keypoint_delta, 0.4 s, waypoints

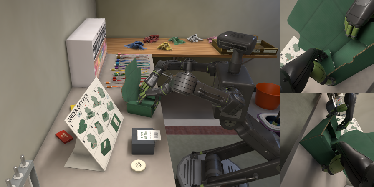R 51 767 1389, -47 88 6, -30 -10 -95, 42, tips 15 22 124, 21 81 125, 4 77 125, -12 71 121, -28 73 109. L 57 734 1192, -30 95 -1, 90 28 -33, 79, tips 15 2 124, 21 -91 125, 5 -94 125, -11 -88 120, -27 -89 109. Base. Camera 804, 1 49 87, 100 -2 0

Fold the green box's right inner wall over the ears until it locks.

R509512492481485514483492522t500501500i500499500m500500500r500503500l500499500 L494509496507499501512508495t500498500i500501500m499502500r498501502l500499500
